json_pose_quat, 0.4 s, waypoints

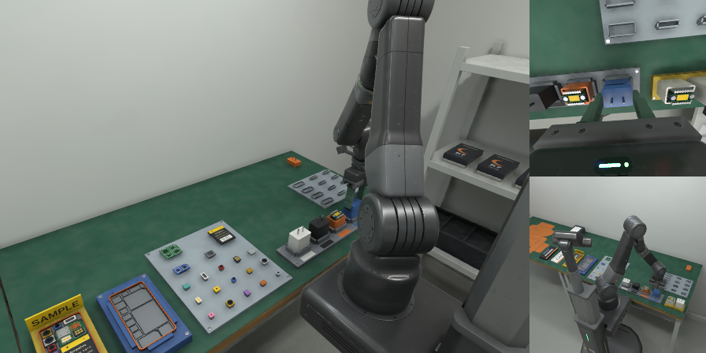R 302 -264 76, 0 0 -100, 0 -100 0, 51. Base. Camera -154 569 643, 63 -61 -48, -66 -74 6
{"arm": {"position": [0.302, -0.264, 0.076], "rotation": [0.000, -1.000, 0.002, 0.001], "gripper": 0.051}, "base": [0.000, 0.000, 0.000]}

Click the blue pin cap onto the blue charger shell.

{"arm": {"position": [0.302, -0.265, 0.073], "rotation": [-0.001, -1.000, 0.002, 0.001], "gripper": 0.041}}
